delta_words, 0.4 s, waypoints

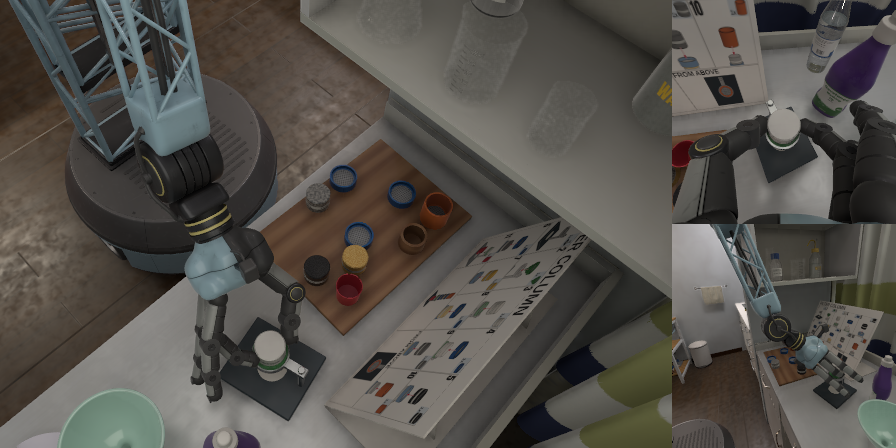R -48 791 244, 40 67 -63, -83 -1 -55, 37, tips 0 -32 175, 30 95 177, 0 29 177, -30 103 174. Camera 909, 5 87 48, 100 -6 0

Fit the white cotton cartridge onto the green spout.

R right 0 tipaway 0 open 2t500499500i500500500m500501501r500500500
